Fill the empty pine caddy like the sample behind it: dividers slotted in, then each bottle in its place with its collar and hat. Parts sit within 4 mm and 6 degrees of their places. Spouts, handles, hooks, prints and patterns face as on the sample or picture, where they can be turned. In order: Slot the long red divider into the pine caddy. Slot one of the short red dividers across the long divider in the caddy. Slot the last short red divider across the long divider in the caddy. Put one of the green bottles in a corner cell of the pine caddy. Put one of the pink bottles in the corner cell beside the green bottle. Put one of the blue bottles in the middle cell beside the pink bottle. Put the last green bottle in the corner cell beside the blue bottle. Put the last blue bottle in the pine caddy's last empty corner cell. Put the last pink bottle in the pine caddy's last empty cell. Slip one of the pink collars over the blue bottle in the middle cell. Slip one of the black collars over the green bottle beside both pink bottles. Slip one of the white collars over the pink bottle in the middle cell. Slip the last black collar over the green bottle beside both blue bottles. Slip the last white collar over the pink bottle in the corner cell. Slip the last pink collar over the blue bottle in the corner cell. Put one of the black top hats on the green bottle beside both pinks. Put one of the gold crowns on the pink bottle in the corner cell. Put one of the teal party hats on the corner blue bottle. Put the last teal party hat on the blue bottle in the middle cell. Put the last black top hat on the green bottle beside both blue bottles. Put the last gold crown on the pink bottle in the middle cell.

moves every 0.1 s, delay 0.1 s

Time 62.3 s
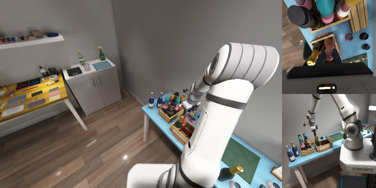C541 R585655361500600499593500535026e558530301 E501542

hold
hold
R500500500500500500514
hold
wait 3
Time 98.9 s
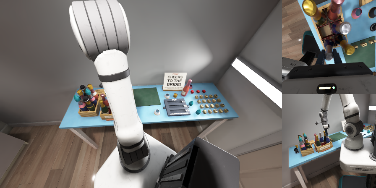C548 R461652356500600499517501598026e482520303 E443549

hold
hold
hold
hold
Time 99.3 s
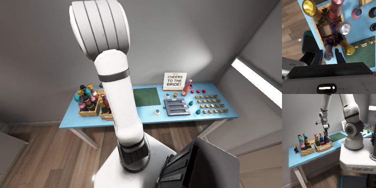C548 R461652356500600499517501598040e482520303 E443549

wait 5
R500501500
hold
hold
hold
R501492500
R504484499
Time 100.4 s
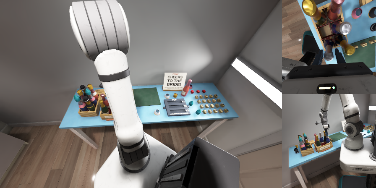C548 R461652356500600499517501598040e482520303 E443549

R512477499500503500500
R523476498500506500510
R539480498500509500500
R553487497500512500500
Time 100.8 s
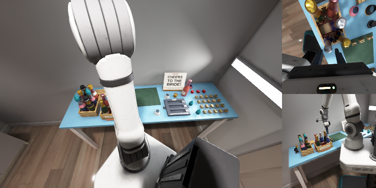C548 R467644356500600499522501597040e488517293 E443549

R561491498500515500500
R564493499500516500500
R565493503500518499500
R566494506500519499500
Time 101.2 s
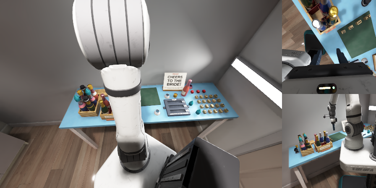C548 R491640355499600499542501591050e494516288 E443549

R566494512500520499500
R565494515500520499500
R564494520500521499500
R562495523499522499500
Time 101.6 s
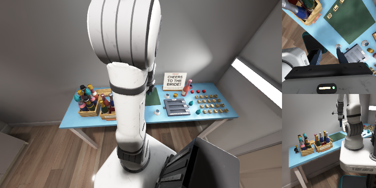C548 R517637359499600500565501576050e499517293 E443549

R561496527499523499500
R559497531500523499500
R558498534500523499500
R557498536500522499500
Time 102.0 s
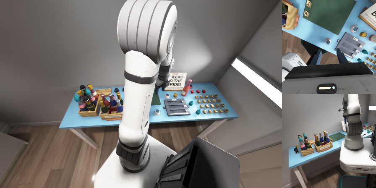C548 R541636370499600500585501552050e509522306 E443549

R556499537500522499500
R555499537500522499500
R555499536500521499500
R555500536500520499500
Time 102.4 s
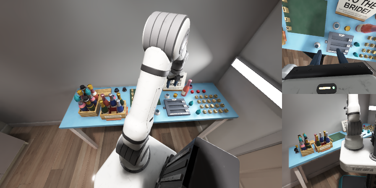C548 R563635385499600499597501524050e522530319 E443549

R555501536501520499500
R555501537501519499500
R555501537501517500500
R554501536500516500500
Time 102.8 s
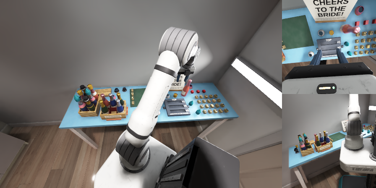C548 R585635399499600499600501497050e535544332 E443549

R550504533500514500500
R543506528500511499500
R530510520501508499500
R518511513501505499500
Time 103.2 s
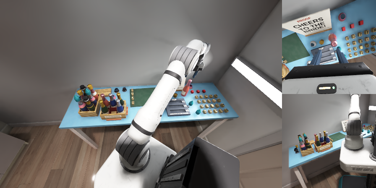C548 R604637411499600499598501479050e547563341 E443549

R508507506
R503503502
hold
hold
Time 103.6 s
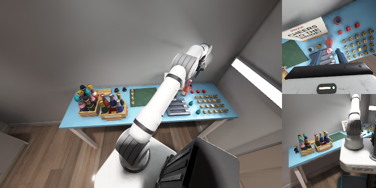C548 R607639413499600500597500476050e549566343 E443549

R499503496
R498508492
R498516492
R499521495
